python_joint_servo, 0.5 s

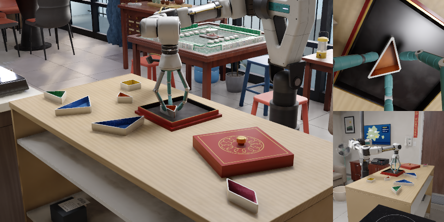R joints 80 21 -76 79 -102 99 50, 563 -2 40, -2 -1 -100, -99 -11 2, 43, tips 0 -27 198, 24 15 199, -24 14 199. Torso joints 369. Base. Camera 1428 1460 652, -47 -81 -35, -86 50 -1
arm.servo_j([1.402, 0.360, -1.325, 1.372, -1.784, 1.721, 0.870])
arm.gripper.move(0.043)
arm.move_thumb(0.000, -0.027, 0.198)
arm.move_index(0.024, 0.015, 0.199)
arm.move_middle(-0.024, 0.014, 0.199)
torso.move(0.369)
base.move(0.000, 0.000, 0.000)

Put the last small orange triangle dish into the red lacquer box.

arm.servo_j([1.409, 0.363, -1.321, 1.371, -1.778, 1.729, 0.875])
arm.gripper.move(0.049)
arm.move_thumb(0.000, -0.031, 0.199)
arm.move_index(0.027, 0.016, 0.199)
arm.move_middle(-0.027, 0.016, 0.199)
